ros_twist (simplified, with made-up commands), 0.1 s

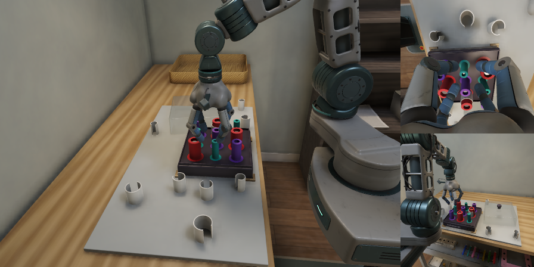R 434 -119 151, 0 -1 -100, 67 -74 1, 54, tips 0 -36 157, 37 0 158, 0 36 157, -37 0 158. Base. Camera 370 536 552, 12 -84 -52, -99 -12 -4

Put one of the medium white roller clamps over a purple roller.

twist: {linear: {x: 0.014, y: 0.214, z: -0.090}, angular: {x: 0.01, y: 0.02, z: 0.22}}
gripper: {position: 0.054}
thumb: {thumb_x: 0.000, thumb_y: 0.000, thumb_z: 0.000}
index: {index_x: 0.000, index_y: 0.000, index_z: 0.000}
middle: {middle_x: 0.000, middle_y: 0.000, middle_z: 0.000}
ring: {ring_x: 0.000, ring_y: 0.000, ring_z: 0.000}
cmd_vel: {linear: {x: 0.000, y: 0.000}, angular: {z: 0.00}}
